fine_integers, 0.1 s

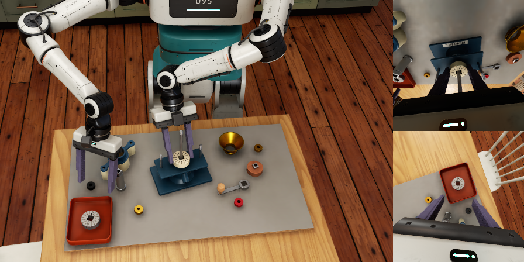R 545 -321 121, 29 -12 -95, -39 -92 0, 86. L 440 -72 107, 42 13 -90, -30 96 0, 54. Base. Camera 1342 -95 1254, -66 5 -75, 4 100 3
54545,-32128,12072,29779,-6121,4884,8621,44010,-7177,10668,-4031,26615,900,5418,0,0,0

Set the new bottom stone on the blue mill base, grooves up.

49136,-30472,13711,29779,-7615,2994,8621,44009,-7177,9868,-4031,26612,894,4435,3,2,2
